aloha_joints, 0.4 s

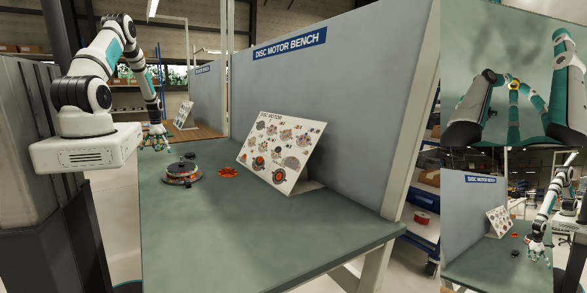R joints -77 42 102 0 36 18, 178 526 52, 0 0 -100, 51 86 0, 19, tips 0 -17 145, 96 -31 142, 10 14 146, -10 14 146, -97 -31 141. Torso joints 762. Base. Camera 334 -635 389, 17 94 -28, 98 -18 -1
[-1.347, 0.725, 1.781, 0.004, 0.629, 0.312, 0.12, 0.000, -0.017, 0.145, 0.096, -0.031, 0.142, 0.010, 0.014, 0.146, -0.010, 0.014, 0.146, -0.097, -0.031, 0.141, 0.762, 0.000, 0.000, 0.000]

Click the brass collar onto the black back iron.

[-1.197, 0.478, 2.067, 0.007, 0.597, 0.405, 0.03, 0.000, -0.008, 0.141, 0.091, -0.030, 0.145, 0.006, 0.008, 0.142, -0.005, 0.008, 0.142, -0.089, -0.029, 0.145, 0.762, 0.000, 0.000, 0.000]
